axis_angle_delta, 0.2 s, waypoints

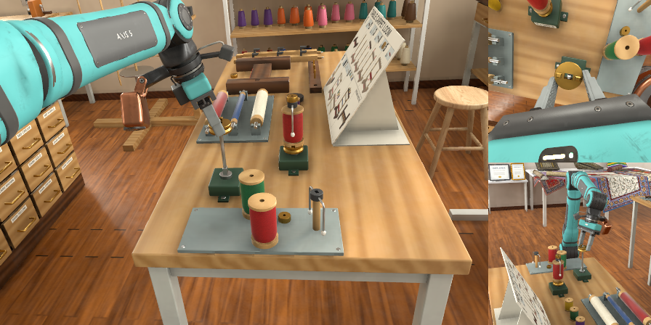R 855 38 158, 19 -25 -95, -79 -61 0, 47. Camera 163 -327 512, 79 35 -50, 36 -93 -8

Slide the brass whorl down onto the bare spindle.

position: -0.1 0.0 -2.2; rotation: -0.81 -0.59 0.01 0.1; gripper: 3.7
